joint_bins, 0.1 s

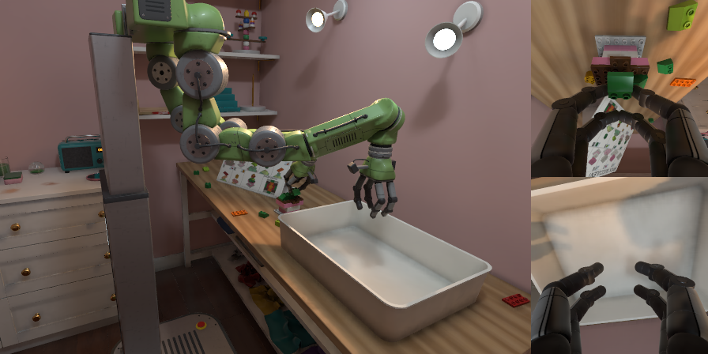R joints 30 -2 78 37 119 148 7, 482 -430 216, 0 0 -100, 14 99 0, 41, tips 18 -28 147, 18 29 147, -18 28 146, -18 -28 146. L joints -35 22 41 31 93 147 150, 518 20 130, -1 54 -84, -100 -1 1, 25, tips 19 21 146, 18 -20 146, -18 -5 141, -18 5 141. Torso joints 730. Base. Camera -176 -1011 562, 46 84 -31, 88 -47 3

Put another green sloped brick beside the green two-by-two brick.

128 128 128 128 128 128 128 84 128 128 128 128 128 128 128 128 128 128 128 128 128 129 127 128 129 127 129 21 128 128 128 128 128 128 128 128 128 128 128 128 128 128 128 128
